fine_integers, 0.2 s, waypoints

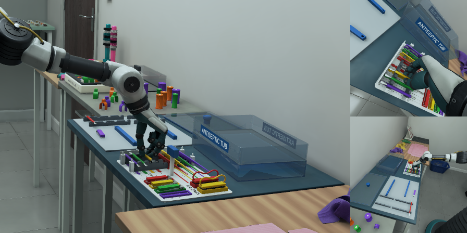R 348 -675 37, -16 7 -98, 90 -41 -17, 3, tips 15 38 124, 24 56 126, 7 56 125, -10 42 58, -22 42 52. Base. Camera -818 -1726 542, 75 61 -24, 64 -76 6
34791,-67472,3663,-25149,-16175,1372,298,1478,3825,12435,2426,5600,12575,672,5648,12509,-1033,4156,5768,-2177,4152,5228,0,0,0

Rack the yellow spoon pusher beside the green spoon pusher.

34761,-67543,3132,-25240,-16021,1341,0,1562,4563,12218,2266,5255,12427,638,5282,12339,-1050,4174,5759,-2119,4071,5279,-19,8,-3
